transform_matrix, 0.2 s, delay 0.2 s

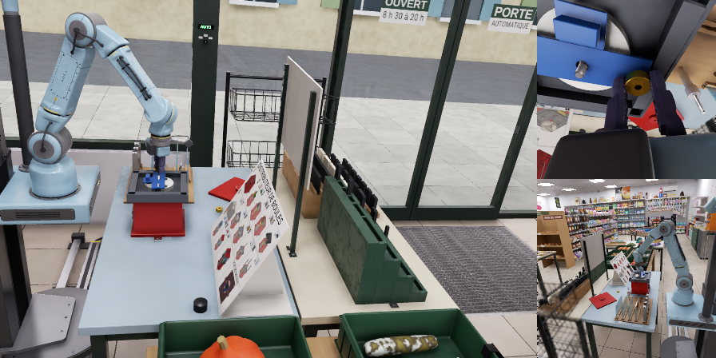R 421 -140 983, 0 0 -100, -41 91 0, 22. Base. Camera 433 -1578 1625, 22 88 -42, 98 -20 9
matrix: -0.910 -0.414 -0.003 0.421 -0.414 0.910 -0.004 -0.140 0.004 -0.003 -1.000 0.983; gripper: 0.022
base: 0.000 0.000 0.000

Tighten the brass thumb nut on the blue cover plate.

matrix: -0.969 -0.246 0.001 0.422 -0.246 0.969 -0.001 -0.144 -0.001 -0.001 -1.000 0.982; gripper: 0.038
